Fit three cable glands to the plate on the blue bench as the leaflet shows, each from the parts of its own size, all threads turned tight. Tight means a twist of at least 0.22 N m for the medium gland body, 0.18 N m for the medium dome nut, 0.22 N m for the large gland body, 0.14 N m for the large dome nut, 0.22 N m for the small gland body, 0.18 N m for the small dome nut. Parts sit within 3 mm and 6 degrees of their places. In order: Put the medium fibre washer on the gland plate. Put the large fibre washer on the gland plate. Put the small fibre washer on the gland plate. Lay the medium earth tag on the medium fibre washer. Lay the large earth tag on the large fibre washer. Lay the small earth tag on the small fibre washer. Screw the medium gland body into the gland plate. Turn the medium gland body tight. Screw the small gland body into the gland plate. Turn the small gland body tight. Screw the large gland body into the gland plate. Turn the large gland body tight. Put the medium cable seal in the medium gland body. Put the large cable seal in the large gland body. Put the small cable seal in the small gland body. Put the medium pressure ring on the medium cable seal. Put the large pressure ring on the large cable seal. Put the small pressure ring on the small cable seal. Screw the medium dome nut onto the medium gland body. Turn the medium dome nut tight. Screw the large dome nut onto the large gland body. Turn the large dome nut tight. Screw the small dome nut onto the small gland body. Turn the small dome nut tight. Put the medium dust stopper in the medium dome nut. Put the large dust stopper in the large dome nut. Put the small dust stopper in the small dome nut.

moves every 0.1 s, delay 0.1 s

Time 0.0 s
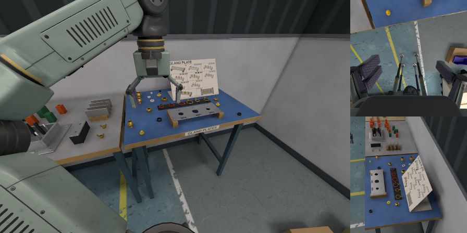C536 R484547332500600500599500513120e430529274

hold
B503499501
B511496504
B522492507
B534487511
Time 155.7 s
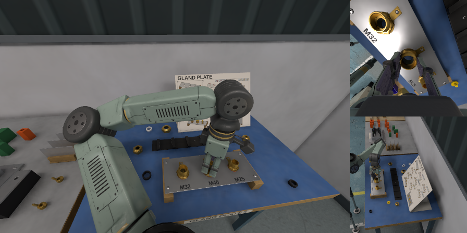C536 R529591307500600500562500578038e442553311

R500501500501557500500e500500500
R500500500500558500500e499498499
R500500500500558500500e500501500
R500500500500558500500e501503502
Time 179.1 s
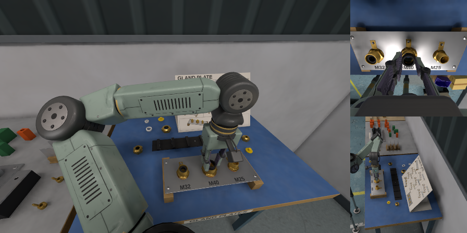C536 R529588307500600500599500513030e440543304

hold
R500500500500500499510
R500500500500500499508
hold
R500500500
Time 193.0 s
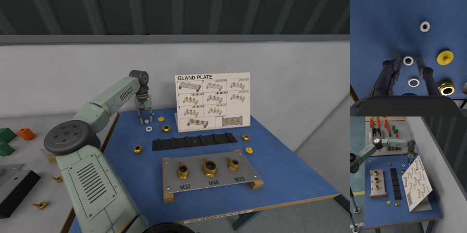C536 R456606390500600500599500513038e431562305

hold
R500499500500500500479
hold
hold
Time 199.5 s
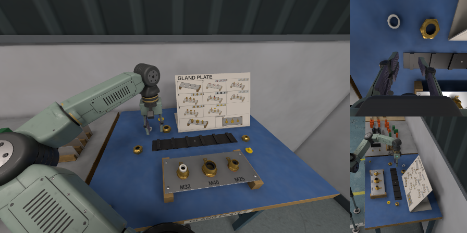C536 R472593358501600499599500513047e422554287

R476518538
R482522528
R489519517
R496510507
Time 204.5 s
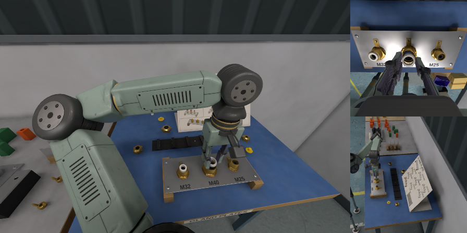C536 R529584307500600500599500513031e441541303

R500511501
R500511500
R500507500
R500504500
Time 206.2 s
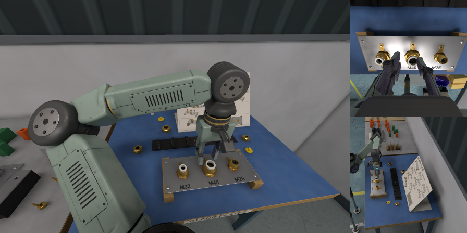C536 R521582313501600500599499513039e435547301

R456504533e474513477
R455506534e475505470
R454507535501499500500e478499467
R454507536e482500471
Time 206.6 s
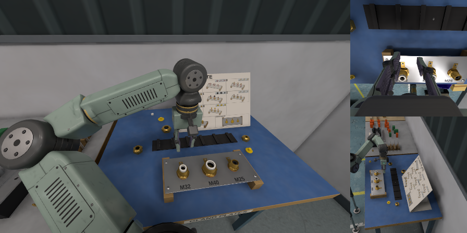C536 R503584327501600500599499515039e425551290

R455507537501499501500e487505481
R456507537e492502486
R458507538500499501500e495496488
R459506540e498498495
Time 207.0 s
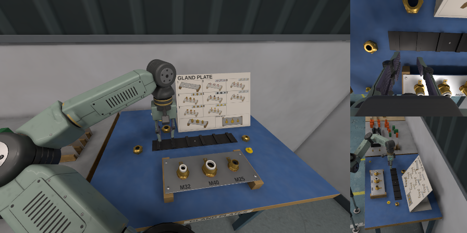C536 R485587342501600499599499516039e421552283

R462507543501499501500e501505505
R465507546e503508512
R469507549501499501500e507506518
R474507550
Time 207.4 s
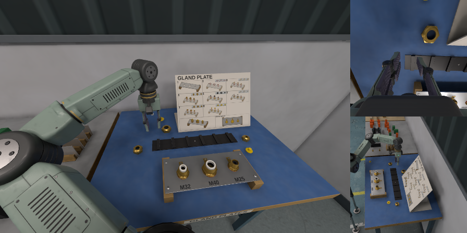C536 R468590363501600499599499517039e422554288

R479508554501499500500
R486507555
R490507556501499501500
R493506557
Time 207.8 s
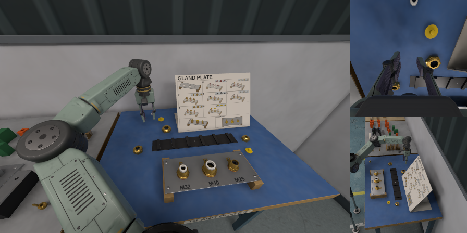C536 R463593382501600499598499518039e431556302

R495507559502499501500
R497508559502499501500
R499514549
R501522533
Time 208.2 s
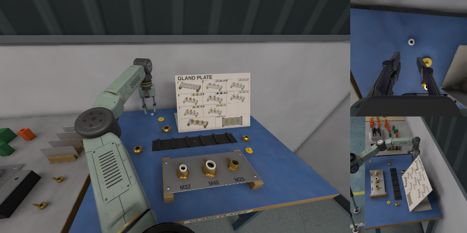C536 R461596404501600499598499519039e449558318

R501522518502499501500
R501512508
hold
hold
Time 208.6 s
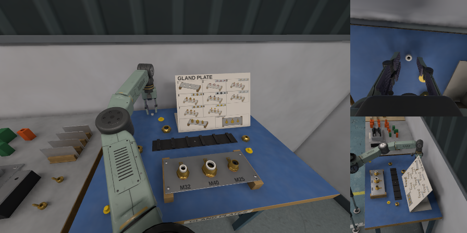C536 R461602409501600500598499520039e452561321

hold
R500505500500500501493
R501510500
R501511500
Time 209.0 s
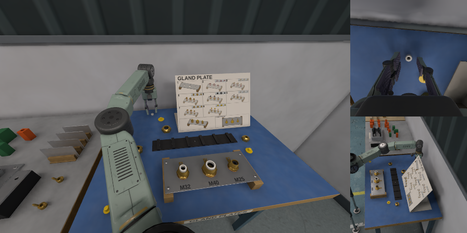C536 R461604409500600500598500520034e451562321

R500508501
R500505500
hold
hold
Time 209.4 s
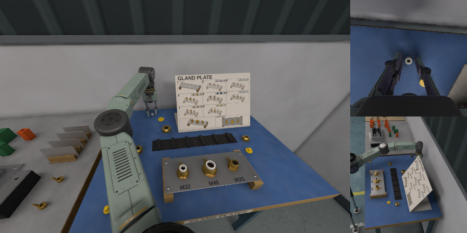C536 R461607409500600500598500520032e451563321

hold
R500500500500500500478
hold
hold
hold
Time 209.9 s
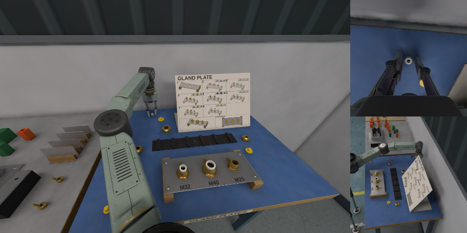C536 R461607409500600500598500520022e451563321

hold
hold
hold
R500500500500500500493
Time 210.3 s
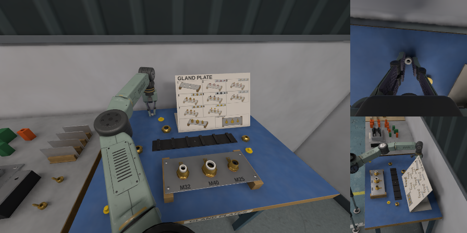C536 R461607409500600500598500520015e451563321

R500495500
R500487500
R500477494
R499470484
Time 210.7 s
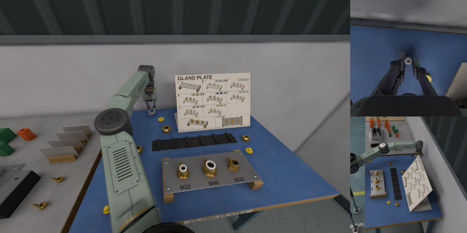C536 R461602408500600500598500520015e451561321

R499473469500500500504
R501483454
R504492445
R506495441
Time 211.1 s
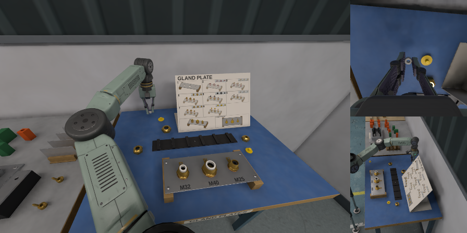C536 R462594392499600502598501520015e436556307

R509494441
R512494443
R519494445
R526494449
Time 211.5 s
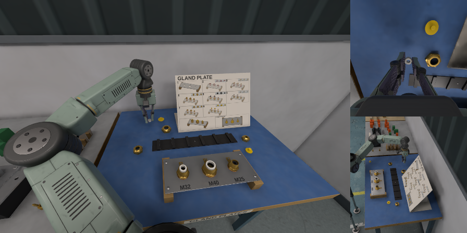C536 R467591368499600502598501520015e424555292

R533494452
R538494456
R543494460
R545494464
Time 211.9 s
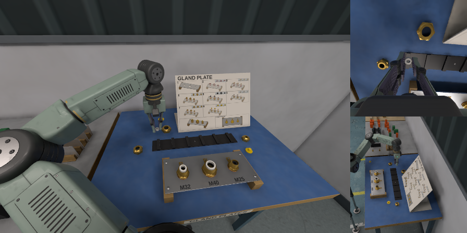C536 R482588349499600501598501520015e422551286

R548494466e510484504
R549494468
R551494469
R552494471
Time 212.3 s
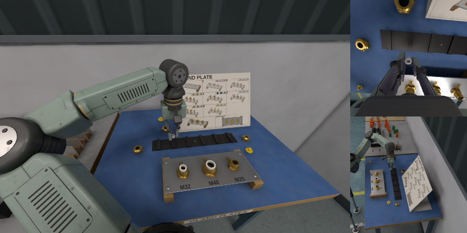C536 R502586336499600501598501520015e427544289

R553494472e523495528
R554494473e527498533
R553495474e531502537
R553494473499500499500e535497534
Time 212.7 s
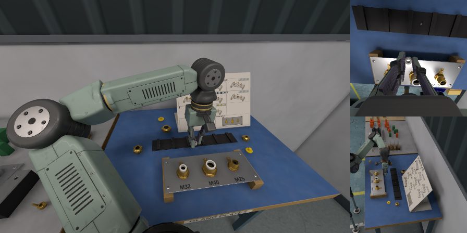C536 R524583324499600501598501520015e439541301

R552495473e539500535
R551496473e543496531
R548500475e544502531
R539505480e537503523
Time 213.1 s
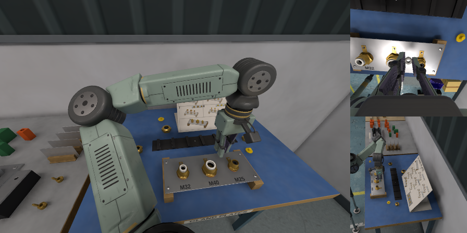C536 R545582313499600500598501520015e457540315

R525507487
R511504494
hold
hold
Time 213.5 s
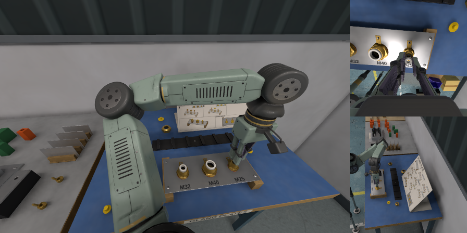C536 R551584310500600500598500520015e463540318

R500500501
R500503501
R500508501
R500510501
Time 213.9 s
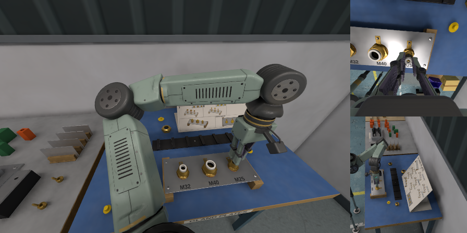C536 R551585310500600500598500520015e463541319

R501506501500500499500
R501503500
R500504500
R499505500
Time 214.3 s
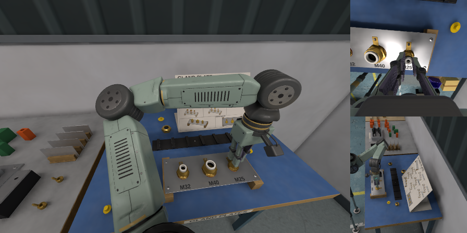C536 R551587310501600500598499520015e463542319

hold
R500501500
hold
hold
R500500500500500500537
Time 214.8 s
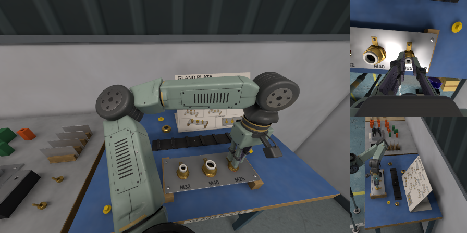C536 R551588310501600500598500520016e462543319

hold
hold
hold
hold
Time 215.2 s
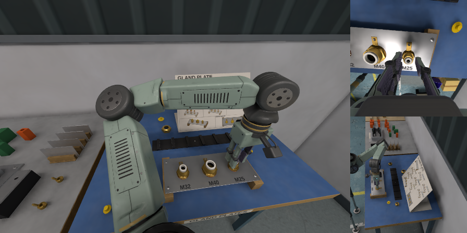C536 R551588310501600500598500520045e462543319

hold
hold
hold
R500496500
R500488500
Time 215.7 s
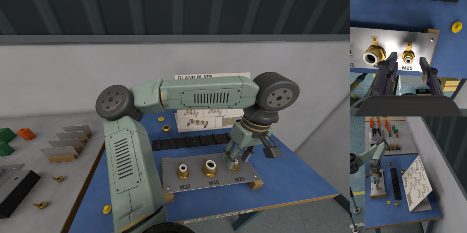C536 R551588310501600500598500520053e462542319

R492484502500495500500
R477485506500486500500
R462491511500477500500
R453497513500471500500
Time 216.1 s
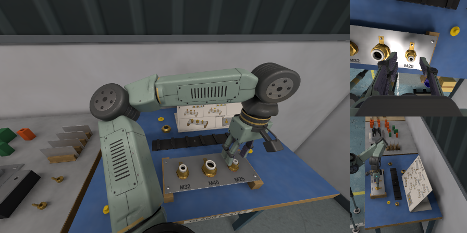C536 R545582312501600500595499533053e454541313

R450502514500469500500
R448504515500468501500
R448505514500468501500
R449505514500468501500e463503459
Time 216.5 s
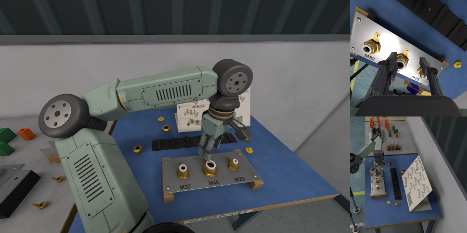C536 R524583318501600500571499570053e435543299

R450504514500469500500e468503459
R450504514500469500500e472503459
R449504514500469501500
R450505514500469501500
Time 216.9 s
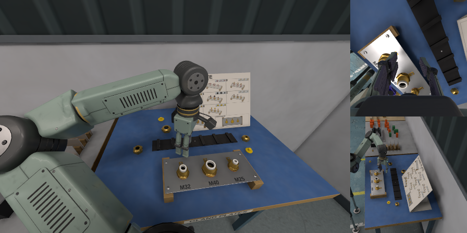C536 R503585323501600501532499595053e423545281

R450505515500468501500
R450504514500469500500
R449504514500469500500
R450505514500469501500
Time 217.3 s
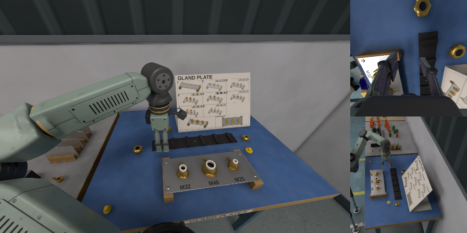C536 R482587329501600500487500599053e417547267

R451510514500468501500
R453516514500468501500
R461522511500473501500
R475526507500481501500
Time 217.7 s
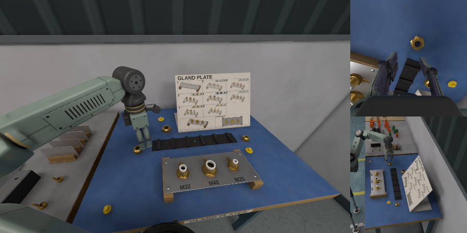C536 R461592335500600500444500583053e414548259

R487522504501489501500e498503493
R496511501
hold
hold
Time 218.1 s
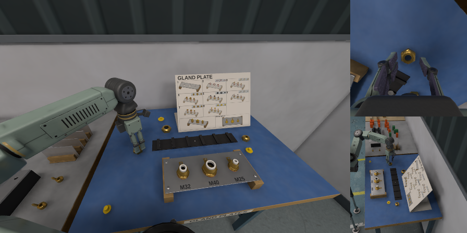C536 R456599336500600500433500574053e414548257

hold
R501508500500501500500
R501516501
R501519501499501499500
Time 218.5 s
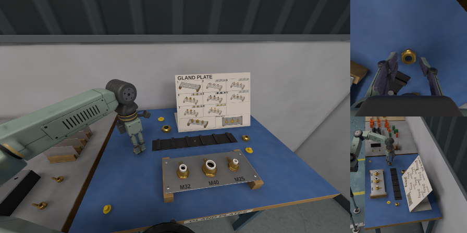C536 R457602336500600500434499575053e413550257

R500514500
R500508500
R500503500
hold
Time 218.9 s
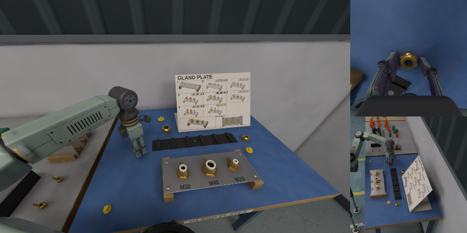C536 R457606336500600500434501575053e413552258

hold
R500500500500500500482
hold
hold
hold
